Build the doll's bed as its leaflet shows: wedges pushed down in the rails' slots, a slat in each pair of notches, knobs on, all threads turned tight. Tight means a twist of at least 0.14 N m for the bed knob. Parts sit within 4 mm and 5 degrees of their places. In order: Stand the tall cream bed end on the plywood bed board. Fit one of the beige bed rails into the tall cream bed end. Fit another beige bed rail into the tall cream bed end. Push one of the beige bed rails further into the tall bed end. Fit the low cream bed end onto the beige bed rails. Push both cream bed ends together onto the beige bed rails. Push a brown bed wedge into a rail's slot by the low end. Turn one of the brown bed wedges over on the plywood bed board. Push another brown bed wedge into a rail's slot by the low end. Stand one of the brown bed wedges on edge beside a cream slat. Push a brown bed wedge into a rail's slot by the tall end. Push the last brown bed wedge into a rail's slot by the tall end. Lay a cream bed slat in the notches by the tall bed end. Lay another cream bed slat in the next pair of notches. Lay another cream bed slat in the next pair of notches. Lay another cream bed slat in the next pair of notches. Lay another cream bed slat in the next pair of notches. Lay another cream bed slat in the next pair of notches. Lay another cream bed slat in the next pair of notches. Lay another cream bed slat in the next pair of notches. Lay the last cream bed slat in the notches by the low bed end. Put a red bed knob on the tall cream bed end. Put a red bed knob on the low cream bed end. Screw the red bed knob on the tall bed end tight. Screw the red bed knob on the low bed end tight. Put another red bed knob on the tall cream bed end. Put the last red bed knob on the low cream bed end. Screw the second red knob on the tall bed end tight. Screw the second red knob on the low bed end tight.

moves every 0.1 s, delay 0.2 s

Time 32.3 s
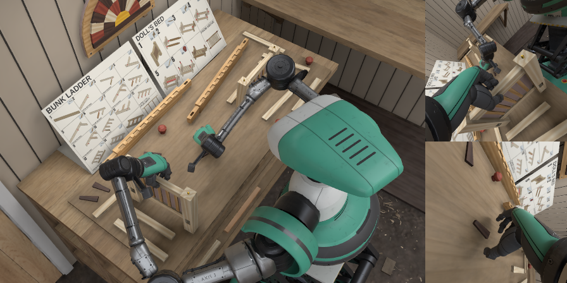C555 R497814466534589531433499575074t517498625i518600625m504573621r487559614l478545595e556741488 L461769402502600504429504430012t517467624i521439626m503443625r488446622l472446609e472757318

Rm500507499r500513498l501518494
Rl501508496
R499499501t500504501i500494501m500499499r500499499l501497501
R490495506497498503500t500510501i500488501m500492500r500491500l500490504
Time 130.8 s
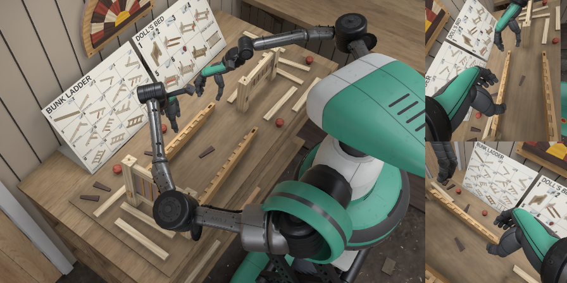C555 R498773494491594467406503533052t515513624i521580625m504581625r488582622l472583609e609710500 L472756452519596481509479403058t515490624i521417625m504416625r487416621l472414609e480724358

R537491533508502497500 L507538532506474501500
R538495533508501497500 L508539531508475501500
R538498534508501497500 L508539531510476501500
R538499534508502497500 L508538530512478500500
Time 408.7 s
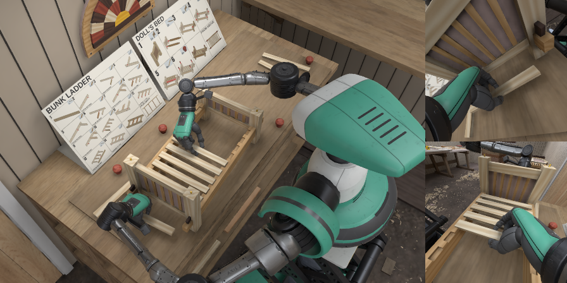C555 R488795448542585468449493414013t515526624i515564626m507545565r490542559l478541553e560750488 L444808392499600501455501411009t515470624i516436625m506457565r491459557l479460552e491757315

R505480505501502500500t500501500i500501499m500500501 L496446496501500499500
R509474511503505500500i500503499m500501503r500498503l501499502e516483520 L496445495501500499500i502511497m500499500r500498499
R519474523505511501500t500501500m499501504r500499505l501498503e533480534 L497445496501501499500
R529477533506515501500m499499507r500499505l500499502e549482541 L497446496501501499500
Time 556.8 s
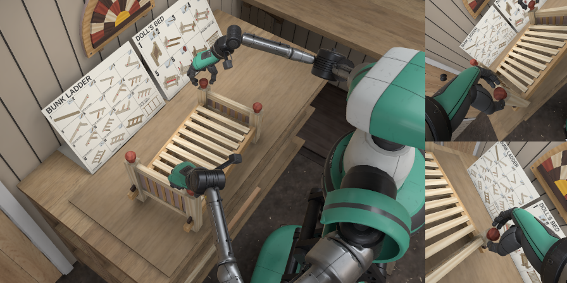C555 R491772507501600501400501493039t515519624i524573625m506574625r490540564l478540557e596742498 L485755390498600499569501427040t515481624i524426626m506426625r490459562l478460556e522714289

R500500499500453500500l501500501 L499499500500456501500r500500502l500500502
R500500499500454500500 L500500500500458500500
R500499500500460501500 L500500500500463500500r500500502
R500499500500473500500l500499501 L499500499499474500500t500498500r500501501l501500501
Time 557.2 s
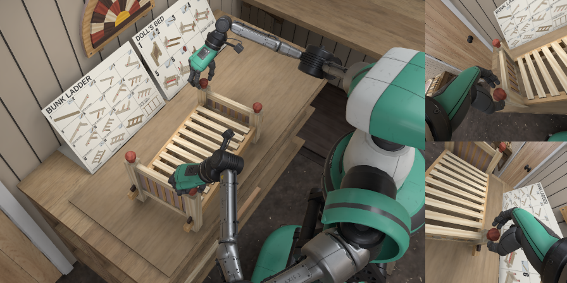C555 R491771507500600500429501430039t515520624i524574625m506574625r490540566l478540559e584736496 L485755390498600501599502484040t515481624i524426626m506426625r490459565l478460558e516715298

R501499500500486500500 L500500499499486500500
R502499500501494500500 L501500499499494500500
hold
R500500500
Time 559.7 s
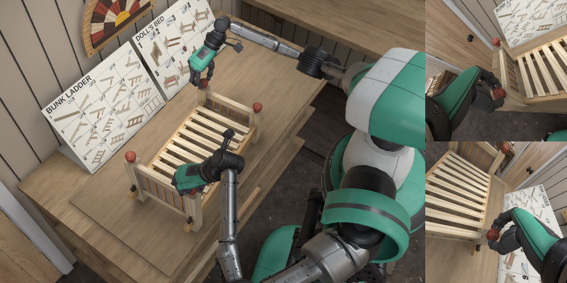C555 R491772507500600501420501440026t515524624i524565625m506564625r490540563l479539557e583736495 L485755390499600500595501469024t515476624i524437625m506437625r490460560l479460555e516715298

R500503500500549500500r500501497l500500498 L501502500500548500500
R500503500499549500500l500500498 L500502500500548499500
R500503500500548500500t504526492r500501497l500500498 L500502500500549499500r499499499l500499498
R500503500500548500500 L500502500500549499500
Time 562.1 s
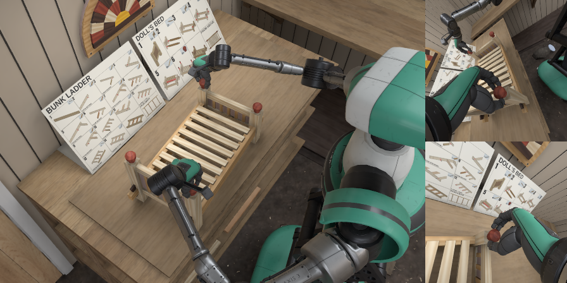C555 R491772507500600500439500579032t515520624i524567625m507567626r490543556l478542551e587746491 L485755390498600499471498404031t516479624i524433626m506433625r490458556l478458551e517716298

R501500500499452500500t500502500r500499504l501499503 L500500500501452500500t500499500i500497499r500501504l500501503
R500500501499452500500m499500500r500500503l500500506 L500500500501452500500r500500503l500500502
R499499501499452501500r500500502 L500500500500452500500i500501500r500500502l501500502
R500499500499452501500r500500502 L499499500500451501500
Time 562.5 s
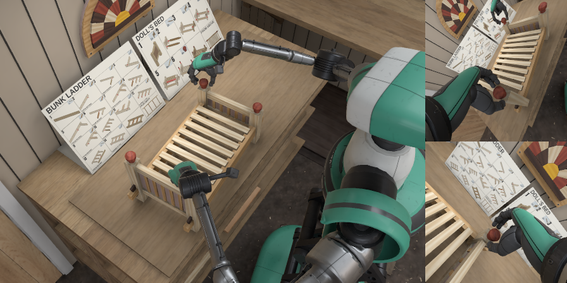C555 R491772507501600501402501519040t515519624i524573625m507574625r490540561l478540555e597742498 L486755390499600499540500408041t516481624i524425625m506426625r490460561l478461555e523713288

R500500500499452500500r500500502 L499500500500451501500r500500502e485499521
R500500500499452500500r500500502l501500501 L499500500500452500500r500500502l500500502
R500500499500454500500r500500502 L499500500500454500500r500500502
R500500499500457500500r500500502 L500500500500456500500r500500502l500500502
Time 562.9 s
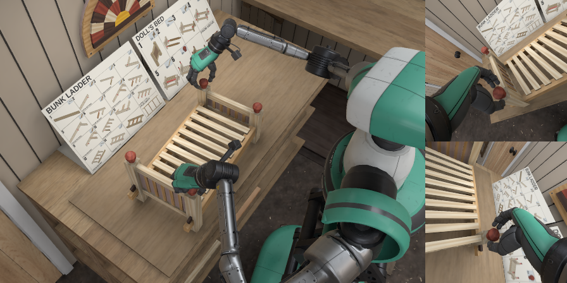C555 R491772507501600500413501450039t515520624i524573625m506574626r490540564l478539559e591738498 L486755390498600500590501457040t516481624i524426625m506426625r490460564l479461557e520713292

R500499499500466500500 L501500499499466500500
R500499500500479500500 L500500499499479500500
R501500500501490500500 L501500499499489500500
hold
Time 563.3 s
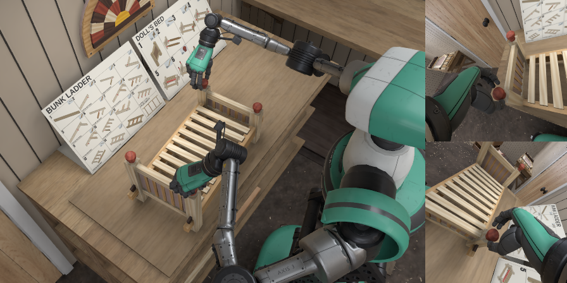C555 R491771506500600500453500412039t515520624i524573625m506574626r490540566l479539560e573728491 L485755390498600501599502511040t516481624i524426625m506426625r490460566l479461559e513715305

hold
R500499501500500500500
R500500501
hold
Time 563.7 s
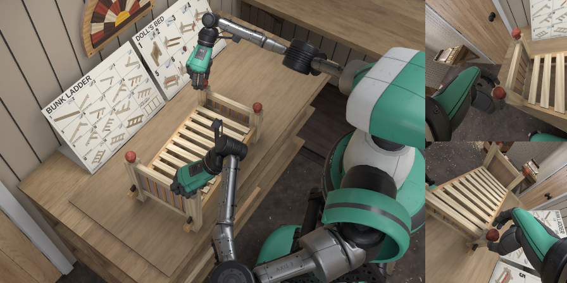C555 R491771506500600500458500409039t515520624i524573625m506574626r490540566l479539560e569725489 L486755389498600500598502517040t516481624i524426625m506426625r490460566l479461559e512715308

hold
hold
R501499500t500504500i500496500m500496500 L500499500t499496500i500503500m500504500
R502499500500501500500t500505500i500495500m500495500 L500499500500501500500t499495500i500504500m500505500
Rt500505500m500494500
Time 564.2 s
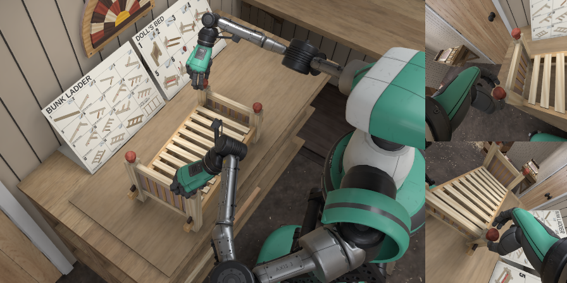C555 R491772507500600500458500409039t515520624i524573625m506574626r490540566l479539560e569724489 L485755389498600500598502517040t516481624i524426625m506426625r490460566l479461559e512715308

Rt500499500i500495500m500494500 Lt500501500i500504500m500505500
R500499499500501500500t500499500i500495500m500494500 Lt500501500i500504500m500505500
Ri500495500m500497500 L500500499500501500500m500505500
Ri500495500m500500499 Li500504500m501500500
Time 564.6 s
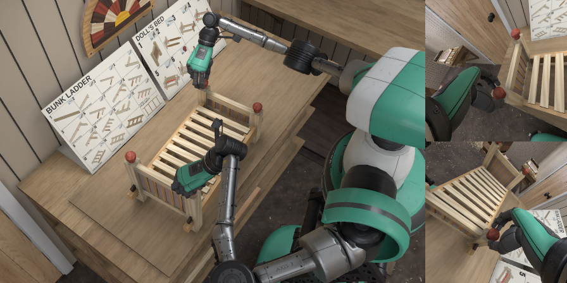C555 R491771507500600500457500410030t515523625i524568625m506568626r490540566l479539560e570725490 L486755390498600500599502516032t515478624i524430625m506432625r490460566l479461559e512715308

Rt500503500i500499500m500498499 L501500500500501500500i500504501m500499500
R501500501500501500500t501513498i499496499m500493498r500500499l500500499
R500500501500502500500t502524494i498491497m500488496r500500497l500500497 L500499501500502500500t500497500i499500500m500501500
R500500500500507500500t503530490i498486495m499485494 L500500500500507500500t501488498i499504498m500506498r500500499l500500499e502495494
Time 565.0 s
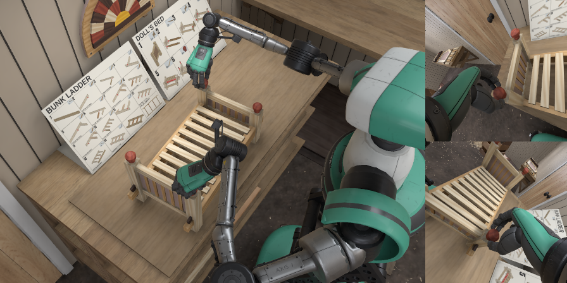C555 R491771506500600500456500410029t515521625i524564626m506566625r490540566l479539560e571726490 L485755389498600500599502515030t515479625i524434625m507433625r490460566l479461559e512715308

R500501500500514500500r500500497l501500497 L501501500500514500500t501482496i499507497m500509497r500500497l501500497
R500501501500527500500t503529490i498485495m499484493r500500497l501501498 L501501500500527500500t501485497m500507498
R500502500500539500500l501501498 L500501500500538499500t501484496i499508498m499508497r500500497
R500502500500545500500r500500497l500500498 L500501500500545499500t501481495i499509498m499510497r500500497l500500498
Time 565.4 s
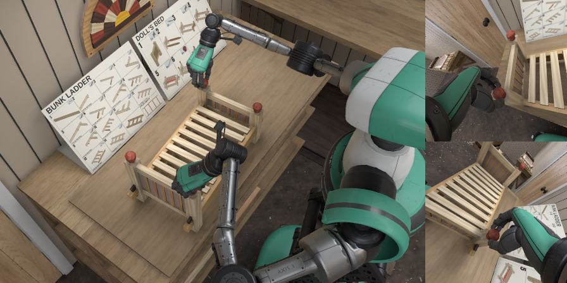C555 R491771507500600500447500415025t515524624i524564625m506564625r490540563l479539557e575730492 L486755390498600500600502504027t516476624i523435625m506435625r490460565l479461558e513714305

R500502500500547500500l500500498 L500502500500548500500t501478494i499510497m499511496l500500498
R500502500500548500500r500501497l500500498 L500502500500548500500t501476492i499511496m500512495r500500497l500500498e516495477
R500502500500548501500 L500502500500548500500t501473491i498513496m500513495r500500497l500499498
R500502500500548500500l500501498 L500501500500548499500i498512496l500499498
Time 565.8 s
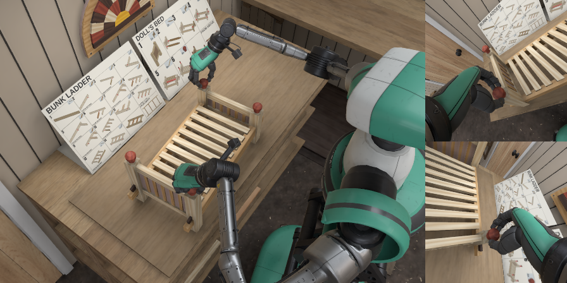C555 R491772507500600500407501463024t514525624i525563625m506564625r490540559l479540554e592739498 L486755390498600499583501445025t516476624i524436625m506435625r491460561l479461555e520714292

R500502500500548500500 L500501500500548499500r499499498l500499498
R499502500500549500500t505528491i497485495r500501499 L500501500500548499500r499499498l500499498
R500502500500549499500 L500501500500548499500
R500502500500549499500 L499501500500549499500
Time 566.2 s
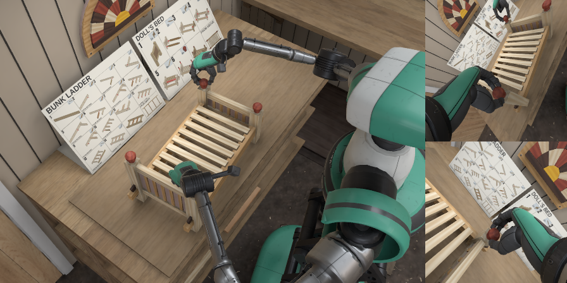C555 R491772507500600500405500532024t513525624i525563625m506564625r490541557l478541552e597743498 L486756390498600499527499404025t516475624i524436625m506435625r490460558l479460553e522713289

R499502501501549499500t506528491r499501499l500501499 L500501500500549499500t500474491r500498499l500499499e482504531
R500502500501549499500 L500501500500549499500
R500502500500545499500e463495478 L500501500499546499500
R499502500500528499500 L500501501499529500500
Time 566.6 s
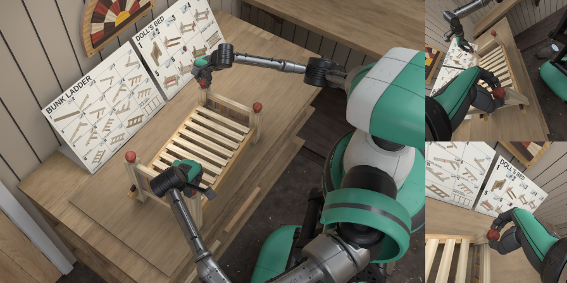C555 R491772507499600500450500587024t514525624i525563625m506564625r490542557l478541551e587746492 L486756390498600500458499409025t516475624i524436625m506435625r490459557l478459551e516716298

R499502500501511498500 L500501501499511500500
hold
R499502499500500499500
hold
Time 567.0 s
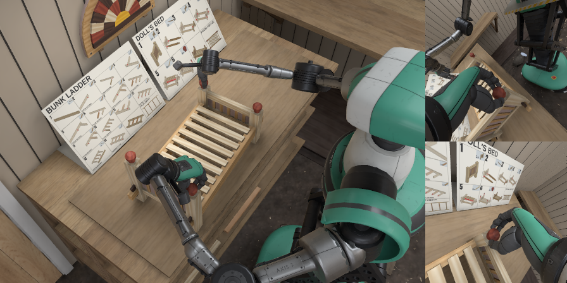C555 R491772507499600501491499600024t514525624i525563625m506564625r490542556l478542551e578744485 L486756390498600501423499436025t516475624i524436625m506435625r490457556l478458551e512716309

hold
R499501500500496499500t504522494i497489496m500488495r500501500 L499499501500496500500t500480494i499509497m499510496
R498500500500490499500t501508499i499496499m500496499 L498498501500490500500t500493499i500503499m500503499
R498500500500477500500t500499500i500501500m500501500r500499500 L498498501500477500500t500501500i500499500m500499500
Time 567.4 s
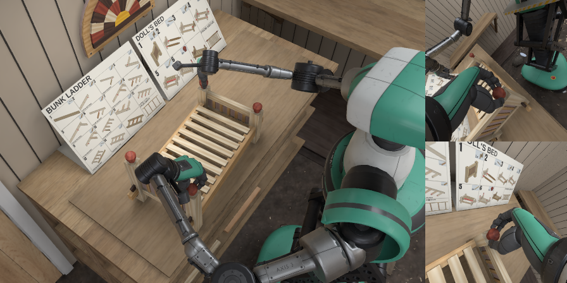C555 R491772507499600501491499600024t514525624i525563625m506564625r490542556l478542551e577744485 L486756390498600500423499436025t516475624i524436625m506435625r490457556l478458551e512716309

R499500500499464500500t500499500m500501500r500499500 L498498501500464500500t500501500i499499500
R500500499500456499500t500499500i500502500m500502500 L499498500500456500500t500502500i499498500m500498500
R500500499500453500500t499499500i500502500m500502500 L500499499500453500500t501502500i499499500m500497500e518491466
R500500499500452500500t500496500i500507500m500506500r500500501l500499501 L500500499501452500500t501505500i500494500m500493500r500501501l500501501
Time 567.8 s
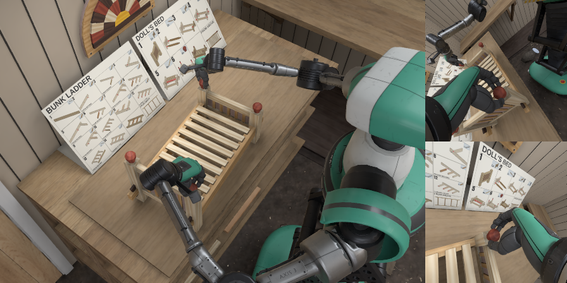C555 R491772507500600500461500592028t514522625i524564625m506566626r490542556l478542551e584745490 L486756390498600499447499415028t515477624i525433625m506434625r490457556l478458551e515716302

R501499500500451500500i500509500m500508499r500498503e524490516 L500499500501452501500t500504500i500493500r500503503
R501499500499451500500t501498500m500506500r500499506l501498505 L500499500501452501500t499502500i500494500r500502506l501502505
R500499501499452500500t501501500r500499504l501499504 L500500500501451500500t499499500i500498500m500498500l501501503
R500500501499452501500i499501500r500500503l501499506 L500500500501451500500l501501506
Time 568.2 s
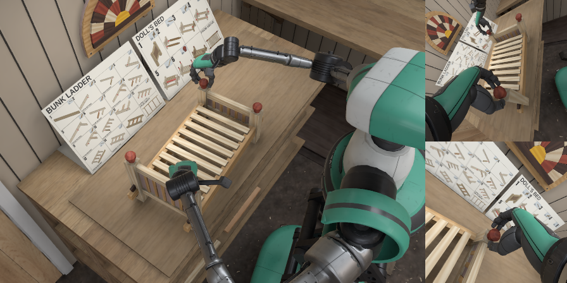C555 R491772507501600501410500544037t514519625i524570625m506571625r490541557l478541551e596743497 L485755390498600499515499401038t516481624i524428625m506428625r490459557l478459552e522713290

R500500501499452501500r500500502 L499499500501452500500r500500502
R500500500499452500500r500500502l500499504 L499500500500452500500r500500502l500501504
R500500500500452500500r500500502l500500502 L499500500500451500500r500500502l500500502
R500500500500454500500r500500502 L499500500500453500500r500500502l500500501e479500536
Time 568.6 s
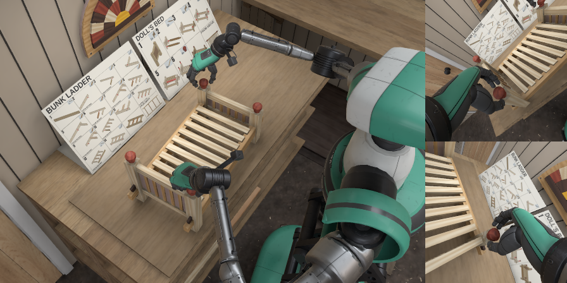C555 R491772507500600501403500475040t515520625i524574625m506574626r490540562l479540557e594739499 L486755390498600500576501435039t515480624i524426625m506426625r490460562l479460557e522712289

R500500500500457500500r500500502 L499500499499457500500r500500502
R500499499500467500500r500500502 L500500499499467500500
R500498499500479500500 L500500499499478500500
R501499499500490500500 L501500499499489500500
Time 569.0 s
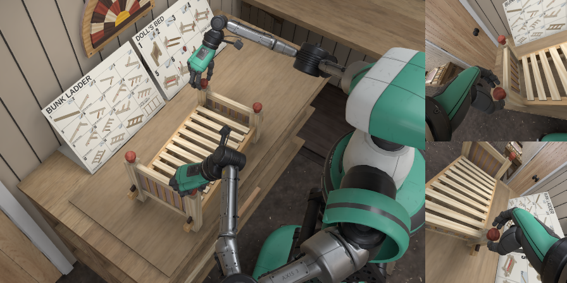C555 R491772507500600500440500420039t515520625i523574625m506574626r490540565l478539559e577731493 L485755390498600501600502497039t515480624i524426625m506426625r490460565l478461559e514713302

L501499500499496500500
R502500501501499500500 L501499500
R501500501
hold
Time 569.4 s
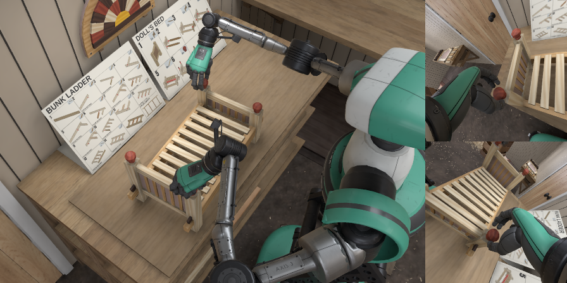C555 R491772506500600500457500410039t515520625i523574625m506574626r490540566l478539560e570725489 L485755389498600500598502517039t515480624i524426625m506426625r490460566l478461559e512714308

hold
hold
hold
R500500500500501500500t500505500i500496500m500495500 L501500500t500497500i500504500m500504500
Rt500506500i500495500m500494500 L501500500500501500500t500495500i500505500m500505500
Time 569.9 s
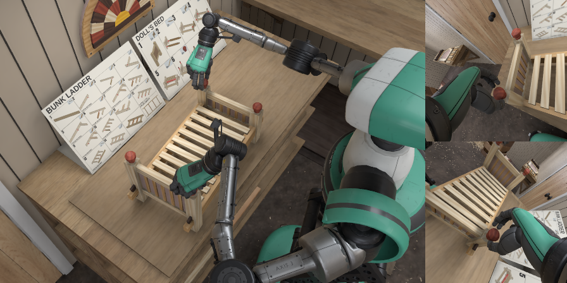C555 R491772506500600500458500409039t515520625i523574625m506574626r490540566l478539560e570725489 L485755389498600500598502517039t515480624i524426625m506426625r490460566l478461559e512713308

Ri500495500m500494500 L501500500i500505500m500505500
R500499500t500500499i500495500m500494500 Lt500501500i500505500m500505500
R500499500500501500500t500499500i500495500m500494500 L500500500500501500500i500505500m500505500
Ri500495500m500494500 Li500505500m500505500
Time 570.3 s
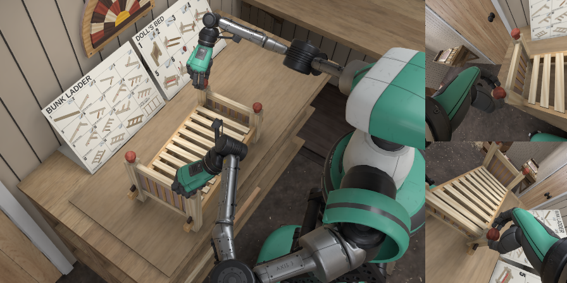C555 R491772507500600500457500410030t515523625i523569625m506568626r490540566l478539560e570725490 L486755390498600500599502517031t515477624i524431625m506431625r490460566l478461559e512714308

R500500500500501500500i500494500m500499499 Li500505500m500501500
Rt501512498i500496499m500495498r500500499l501500499 L501500500500501500500t500494499i499502499m500502499
Rt502523494i499492497m500491496r500500497l501500497 Lt501483497i499507498m500507497r500500498l501500498
R501500501500502500500t502523493m500490496 L501500500500502500500t502473493i498512496m499512495r500500497
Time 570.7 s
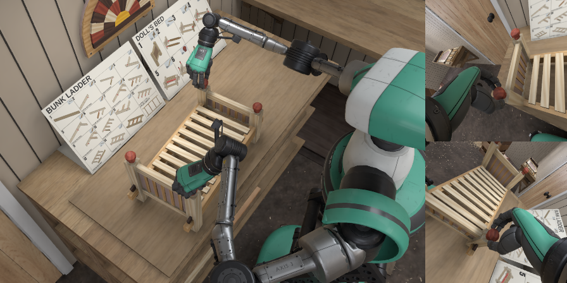C555 R491772506500600500456500410028t515521625i524565626m506564626r490540566l478539560e571726490 L485755389498600500599502516030t515479624i524435626m506434626r490460566l478461559e512714308

R500500500500507500500t502520494i498491497m500491496r500500497 L501500500500507500500t503473491i498514495m499513494l501500497
R500500500500514500500t502521494i498489497m500489496r500500497l500500498 L500500500500514500500t503472491i498516495m499515494r500500497
R500501500500527500500m500488496l500500498 L500501500500526500500t502476493i498514496m500513495r500500497l500500498
R500501500500539500500t502522494r500500497l500500498 L500501500500538500500t501481495i498512497m500510497l500500498
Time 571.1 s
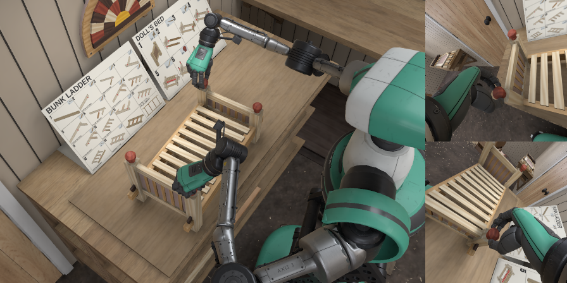C555 R491772507500600500450500414025t515524624i524565625m506564625r490540563l479540557e572727491 L486755390498600500600502508025t515475624i524435625m506436625r490460563l479461557e512713306

R500502500500545500500t502525492i498488496m499488495r500501497l501501498 L501502501500545499500t502479494r500500497l500500498e520496464
R500502500500547500500t503528491i498486496m499486494l501501498 L501503501499548499500t502476493i498513496m500512496l500499498
R500502500500548500500t503529490m499485494r500501497l500501498 L501503500500549500500t502474492i498515495m500513495r500499497l500499498
R500503500500548501500l500500498 L501503500500548499500t502472491m500514494l500499498
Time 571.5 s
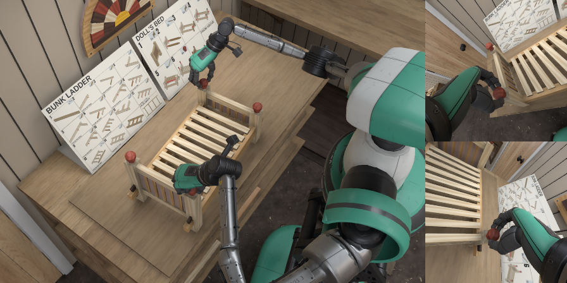C555 R491772507500600500411501455025t515524624i524564625m506564625r490540559l479540554e588737497 L486755390498600499588501453025t515476624i524435626m506436625r490460560l479460554e518713295

R500503500500548500500t504529490i498486495r500501498l500501498 L501503500500548499500l500499498
R500503500500548500500 L501503500500548499500i498515495r500499499
R499503500500549500500 L501503500500548499500
R499502500500549499500r499502499 L501503500500549499500e487504518
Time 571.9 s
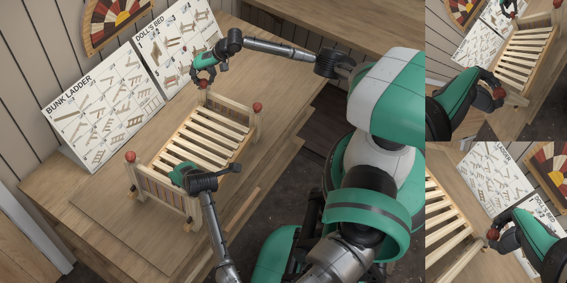C555 R491772507500600500403500524024t514525624i525564625m506564625r490541557l479541551e598741499 L486756390498600499536500407025t515476624i524436625m507436625r490459557l478459552e523712288

R499502500500549499500e472505486 L501503500499549499500r499499499
R499502500500549499500 L501503500499549499500
R499502500500548499500 L501502499499549499500
R499502500501545499500 L501502499499546499500
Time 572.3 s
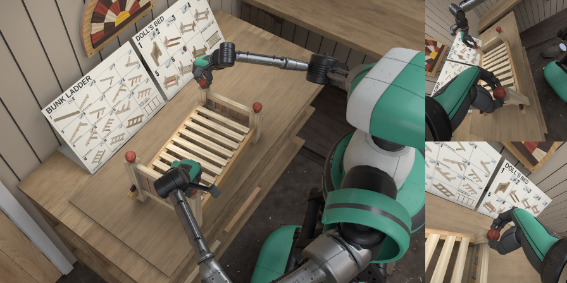C555 R491772507499600500443500582024t514525624i525563625m506563625r490543556l479542551e591744495 L486756390497600500466499406025t515476624i524436625m507436625r490458557l478459551e518714295

R499502500501529499500 L500502500499529499500
L500502500499511499500
R499502499500502499500t506530490
hold
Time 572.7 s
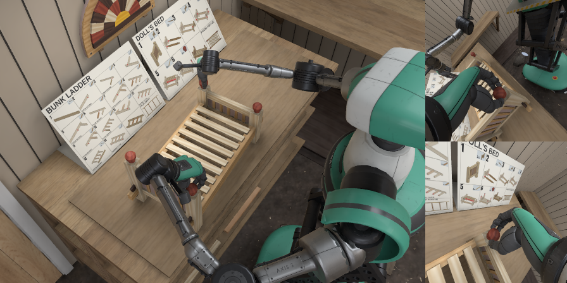C555 R491772508499600500491499600024t514524624i525563625m506563625r490543556l479542551e578744486 L486756390498600501424499435025t515476624i524436625m507436625r490458556l478459551e512716308

Rt504523494i497490497m500489496 Lt502478494i498511497m499510496r500499499
R498500499500496499500t501508499i499497499m500496499 L500501499499496500500t501492499i499504499m500503499r500499500
R498499499500490499500t500499500i500501500m500501500 L499499499499490500500t500501500i500499500m500499500r500501500
R498499499500477499500i501501500m500501500 L499499499500477499500t500501500i500499500m500499500r500501500e508496480
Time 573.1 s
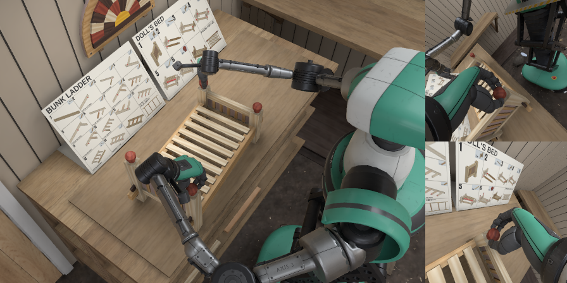C555 R491772507499600501491499600024t514524624i524564625m506563626r490543556l479542551e578744486 L486756390498600500424499435025t515476624i524436625m507436625r490458556l478459551e512716309

R498500499500464499500t500499500i500502500m500502500 L499500500500465500500t500502500i500498500m500499500
R499499499500456500500t499498500i500502500m500502500 L500500499500456500500t500502500i500498500m500499500
R501500499499453500500t499496499i500506500m500506499r500499501l500499501e534495522 L500500499501453500500t500505500i500494500m500493500r500500501l500501501
R501500499499452500500t500495499i500507500m500509499r500499502l500498504 L500499499501452500500t501503500i499492500m500491500r500501504l500501504
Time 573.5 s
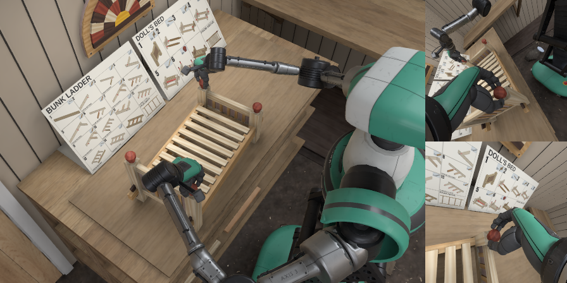C555 R490772507500600501453500588029t515522625i525565625m506566626r490543556l479542551e584744490 L486756390498600499454498411030t514478624i525433626m507434625r490458556l478459551e515715301

R501500500500451500500t501498500i499506500m500507499r500498506l500499503 L500499500501451500500t501501500i499494500l500501503
R500500501500451500500t501500500i499504500m500503500r500499504l501498506 L500500500501452500500i499498500m499497500r500501506l501501506
R500500501499452500500t501502500r500497504l501499504 L500500500501452500500t500499500m499500500
R500499500499452501500t500502500r500498503l501499504 L500500500500452500500r500500504l501501504e497495504
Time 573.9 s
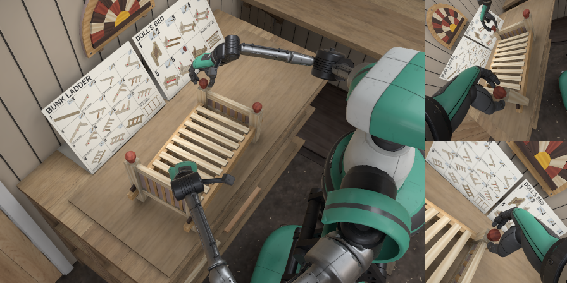C555 R491772507501600501407500536041t515518624i524573625m506574625r490541560l478540554e596742498 L486756390498600499524500403041t515481624i524425626m507425626r490459560l478460554e522713289

R500499500499452501500r500499503 L500499500500451500500r500500502
R500500500499452500500 L499500500500451500500r500500502
R500500500499452500500r500500502l500500501 L499500500500452501500
R500500500500454500500r500500502 L499500500500454501500e480501534
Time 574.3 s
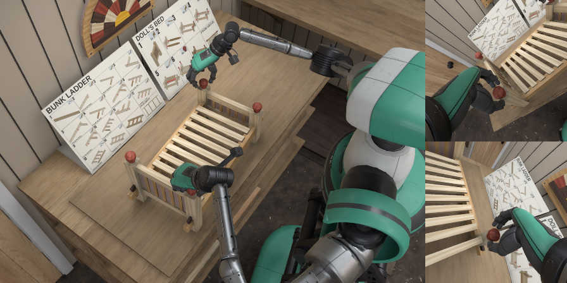C555 R491772507500600501406500466039t515520624i524574625m506574625r490539564l479539559e595739499 L486755390499600500582501442040t515481624i523426626m506426626r490460565l479461559e522711290

R500500500500457500500 L499500500500456500500r500500501
R500499499500467500500r500501501 L500500499499466500500
R501499499500479500500 L501501499498479500500
R501499500501490500500 L501500499499489500500
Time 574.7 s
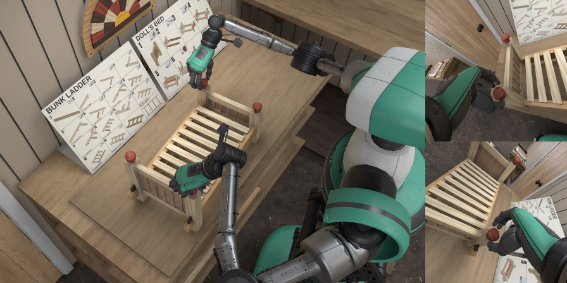C555 R491772506500600500446500416039t515520624i524574625m506574625r490539566l479539559e577730493 L485755390498600501600502503040t515481624i523426626m506426626r490460566l479461559e514712302

R501500500501496500500
hold
hold
hold
